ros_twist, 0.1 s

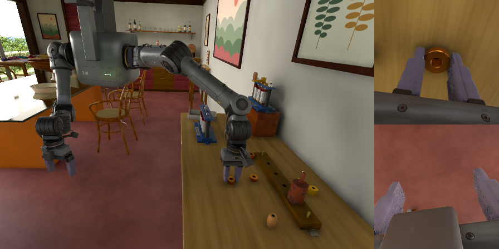R 461 42 783, 0 0 -100, 0 -100 0, 94. L 373 737 824, 0 0 -100, 26 -97 0, 32. Base. Camera 995 685 1303, -90 -19 -40, -22 97 4

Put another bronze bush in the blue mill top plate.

right_twist: {linear: {x: 0.000, y: 0.000, z: 0.000}, angular: {x: 0.00, y: 0.00, z: 0.00}}
right_gripper: {position: 0.094}
left_twist: {linear: {x: -0.020, y: -0.011, z: 0.120}, angular: {x: 0.00, y: 0.00, z: -0.09}}
left_gripper: {position: 0.020}
cmd_vel: {linear: {x: 0.000, y: 0.000}, angular: {z: 0.00}}
